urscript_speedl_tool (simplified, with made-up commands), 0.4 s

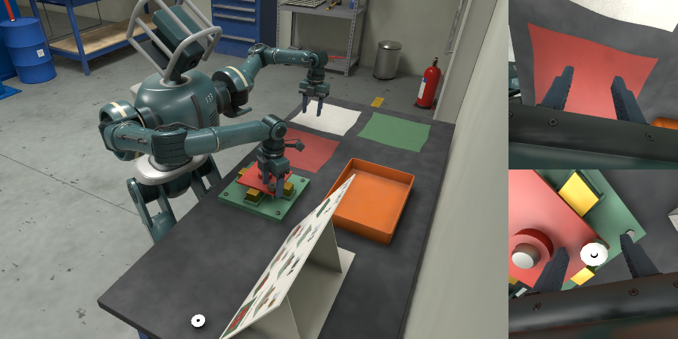R 53 738 933, 1 100 -2, 51 -2 -86, 67. L 226 707 1378, -4 100 -7, 87 0 -49, 50. Base. Camera 819, 0 58 81, 100 1 0

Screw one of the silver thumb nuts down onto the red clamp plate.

right: speedl(in_tool([0.000, 0.000, 0.000, 0.00, 0.00, -0.01]), a=5)
right: rq_move(113)
left: speedl(in_tool([0.000, 0.000, 0.000, 0.00, 0.00, 0.00]), a=5)
left: rq_move(139)
set_base([0.000, 0.000, 0.000])
